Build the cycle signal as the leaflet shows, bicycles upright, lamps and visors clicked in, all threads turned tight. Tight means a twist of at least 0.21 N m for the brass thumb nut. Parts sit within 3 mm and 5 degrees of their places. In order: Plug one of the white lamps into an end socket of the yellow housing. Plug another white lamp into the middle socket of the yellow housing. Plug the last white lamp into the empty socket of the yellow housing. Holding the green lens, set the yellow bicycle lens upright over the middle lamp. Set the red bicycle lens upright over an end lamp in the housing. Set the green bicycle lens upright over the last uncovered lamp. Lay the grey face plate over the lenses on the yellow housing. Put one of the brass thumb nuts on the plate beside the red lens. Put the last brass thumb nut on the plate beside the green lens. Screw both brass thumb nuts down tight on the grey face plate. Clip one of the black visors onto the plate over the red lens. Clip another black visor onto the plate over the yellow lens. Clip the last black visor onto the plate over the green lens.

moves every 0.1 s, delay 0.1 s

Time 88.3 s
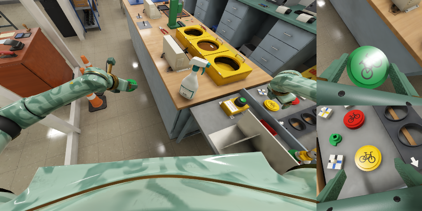C558 R674624331564577508513500401098e632551262 L461607347528573562591500459081e388570269

hold
hold
hold
hold
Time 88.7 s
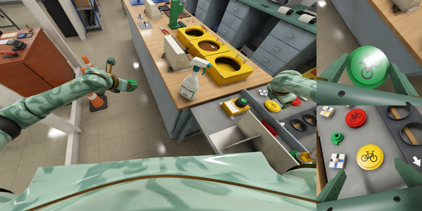C558 R674624332564577508513500401098e632551262 L461607347528573563591500459081e387570269

hold
hold
R508511501
R516522502500501500500
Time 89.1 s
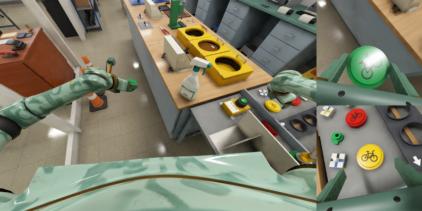C558 R674624332564577508513500401098e631552263 L461607347528573563591500459081e387570269

R519527503
R520526503
R518523502
R515521502
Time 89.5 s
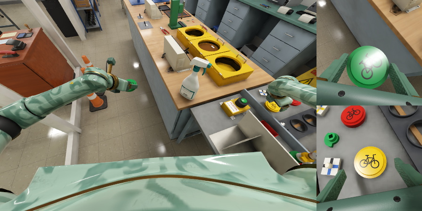C558 R682635333564577507512500401098e626559269 L461607347528573563591500459081e387570269

R514518503
R513515502
R508509501
R502503500
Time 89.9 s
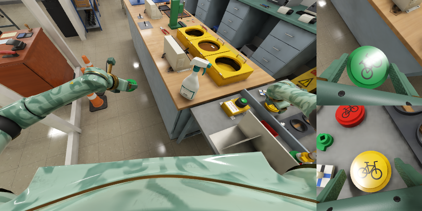C558 R688642333564577507512500401098e619566276 L461607347528573563591500459081e388570269

hold
hold
hold
R500499500500500500460
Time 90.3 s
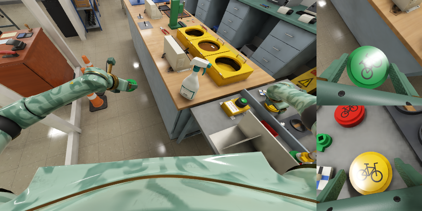C558 R688642334564577508512500401098e619566276 L461607347528573563591500459081e388570269

R500498500500500500460
R500498499500500500460
R500499499500500500490
R500500500500500500490
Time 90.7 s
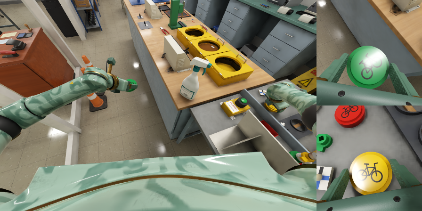C558 R688642334564577508512500401082e619566276 L461607347528573563591500459081e388570269

R500500500500500500490
hold
R500499499
hold
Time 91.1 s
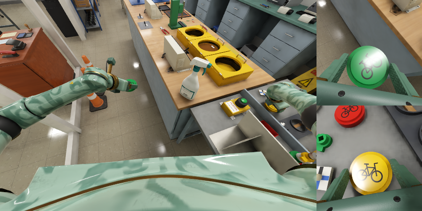C558 R688642334564577507512500401082e619566276 L461607347528573563591500459081e388570269

hold
hold
R499486500 L490494497499496500500
R498472500 L479487495497491500500
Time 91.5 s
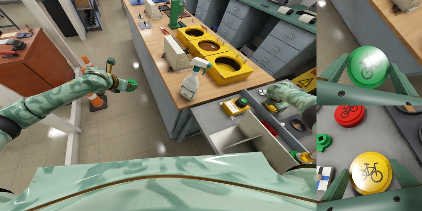C558 R688641334564577507512500401082e620564274 L459606347527573563592500461081e387570269

R492461499499497502500 L467480492495487500500
R485457500498493503500 L460477490495484501500
R478453500497490504500 L457476490495482501500
R473451501496488505500 L456475490495481501500
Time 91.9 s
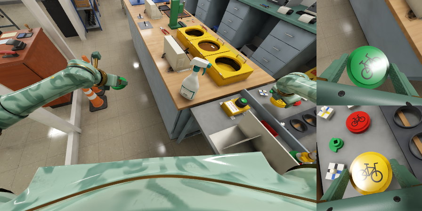C558 R683623334560579511521498402082e631552264 L444597343513577562598498482081e380562265

R471450501496486506500 L455474490496481501500
R471449501497486506500 L455473490497481501500
R471449501497486505500 L455473490499481501500
R471449502497486505500 L455473490500481501500
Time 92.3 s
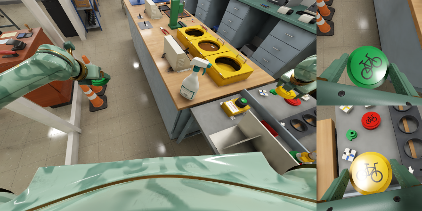C558 R670603334551584518540495408082e636542254 L425586339495580560600499509081e373553259

R470450502497486505500 L455474490500481501500
R469450502497485505500 L456474490500481502500
R468451501498485504500 L457474490502481502500
R467452501499485504500 L459475491503482502500
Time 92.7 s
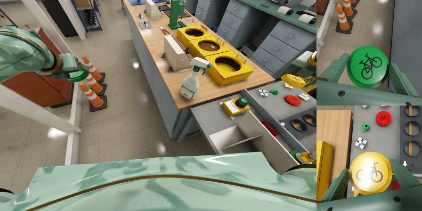C558 R657582335541588525559495419082e638537250 L407575335478578558593500536081e369546253

R464454502499484504500 L467480492502486501500
R460456502499483503500 L477485494502490501500
R457459503500483503500 L488492498
R454463503500483503500
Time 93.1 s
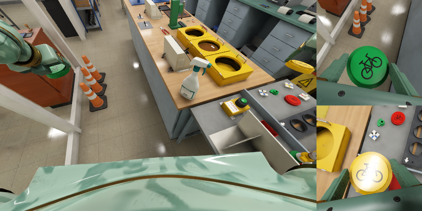C558 R641564336531589533576498435082e638535250 L397569332468576556587500550081e367543249

R450468502500483503500
R446473502501483503500e497496513 L500500499500500500500
R443480502502483503500e497495514 L500500499
R441487502502483502500
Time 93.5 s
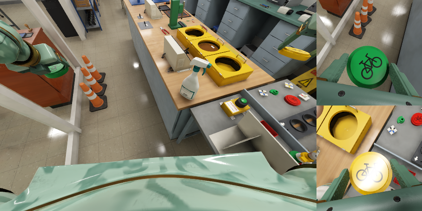C558 R619553337519590540589502455082e636534255 L397569333468576556587500550081e367543249

R441493502503484501500
R440497502503484501500
R439499501503485502500
R439499501503485502500
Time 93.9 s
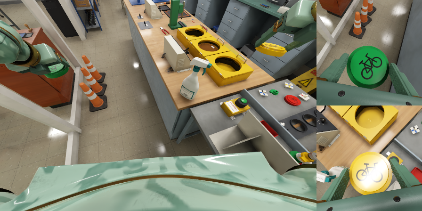C558 R595551338508588547597504476082e633534263 L397569332468576556587500550081e367543249

R440499501504485501500
R440499501505485500500
R441499501505486500500
R441498501505486500500
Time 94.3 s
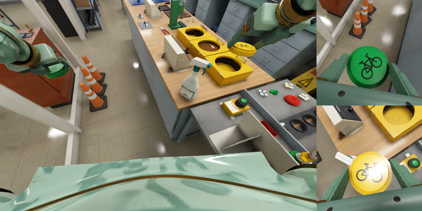C558 R569551339498585553600504498082e626535276 L397569332468576556587500550081e367543249

R441498501506486500500
R441499501506486500500
R443499501506486499500
R447498501506487499500
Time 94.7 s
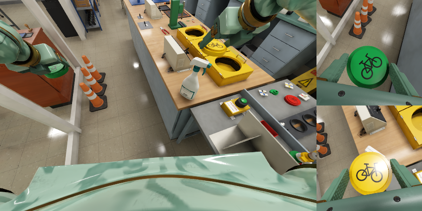C558 R545550340487580558598502518082e615536290 L397569332468576556587500550081e367543249

R458498500506490499500
R470499500504493500500
R484499499
R495500499501499500500
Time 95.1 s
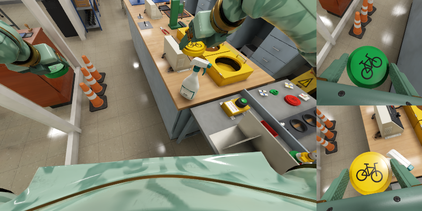C558 R531550340482577561596500528082e606537296 L397569332468576556587500550081e367543249

hold
hold
hold
B497500501
B492500503
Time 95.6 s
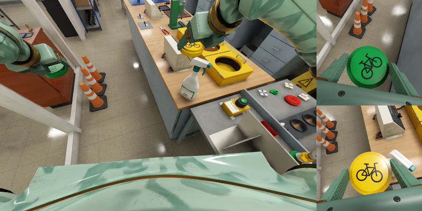C558 R531550340482577562596500529082e606537296 L397569332468576556587500550081e367543248

B486500505
B481500507
R500498498 B475501509
B469501511
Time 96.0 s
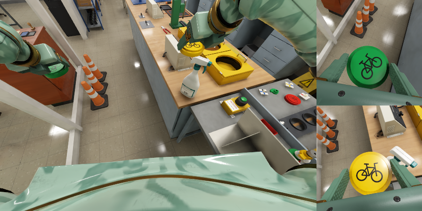C558 R531550340482577562596500529082e606537295 L397569332468577556587500550081e367543247

B464501513
B459500515
B454500517
R501499498 B449500518
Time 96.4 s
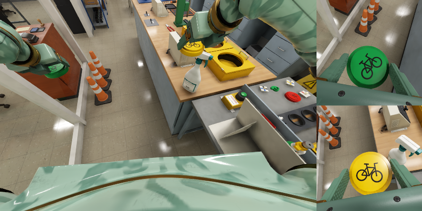C558 R531550340482577562596500529082e606537294 L397569332468577556587500550081e367543245

B445500520
B441500521
B438501523
B435501524
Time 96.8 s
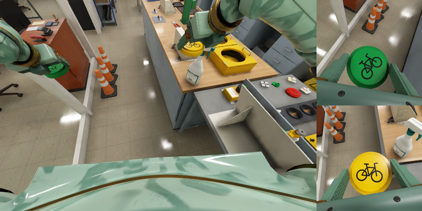C558 R531550340482577562596500529082e606537294 L397569332468577556587500550081e367543244

B432500525
B429500525
B427500526
B425500527
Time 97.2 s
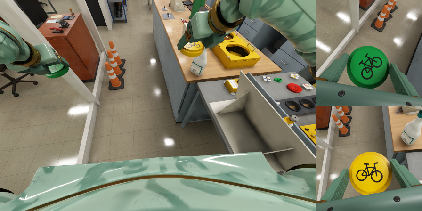C558 R531550340482577562596500529082e606537293 L397569332468577556587500550081e367543243

B424500528
B424500528
B424500528
B424500527
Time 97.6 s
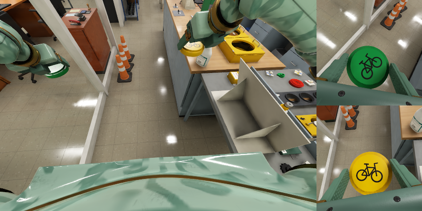C558 R531550340482577562596500529082e606537294 L397569333468576556587500550081e367543244

B424500527
B426500527
B428500527
B429500526
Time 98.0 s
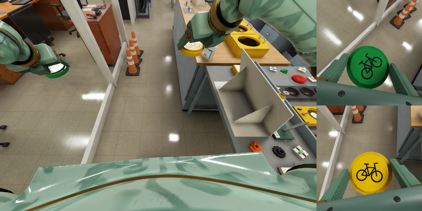C558 R531550340482577562596500529082e606537294 L397569333468576556587500550081e367543244

B431500525
B435500523
B438500522
B441500521
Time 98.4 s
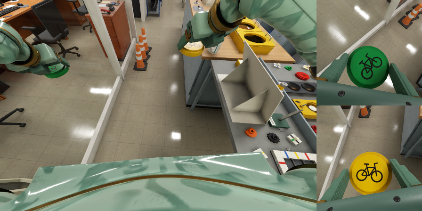C558 R531550340482577562596500529082e606537295 L397569333468576556587500550081e367543245

B445500520
B450500519
B455501517
B459501515
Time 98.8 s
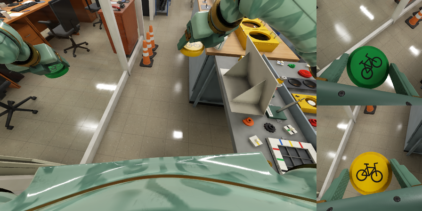C558 R531550340482577562596500529082e606537295 L397569333468576556587500550081e367543246

B464501513
B469500511
B475500509
B481500507
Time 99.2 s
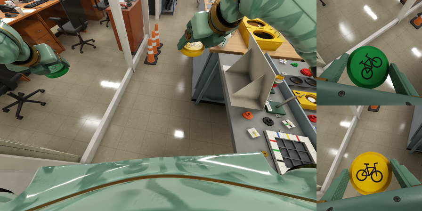C558 R531550340482577562596500529082e606537296 L397569333468576556587500550081e367543248

B486500505
B492500503
B496500501
B494497502
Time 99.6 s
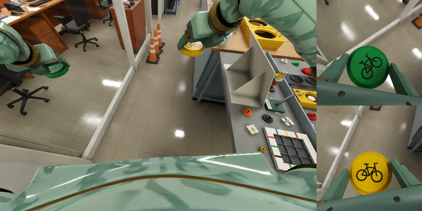C558 R531550340482577562596500529082e606537297 L397569333468576556587500550081e367543249

B488493505
B480489509
B472485512
B465482514
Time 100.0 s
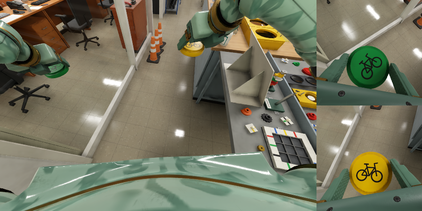C558 R531550340482577561596500529082e607537295 L397570332468577556587500550081e368543246

B460478516
B456476518
B452473520
B449472521
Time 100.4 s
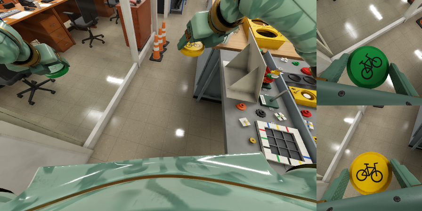C558 R531550340482577562596500529082e607537294 L397569332468577556587500550081e369543245

B447471522
B448471522
B449471522
B450473521
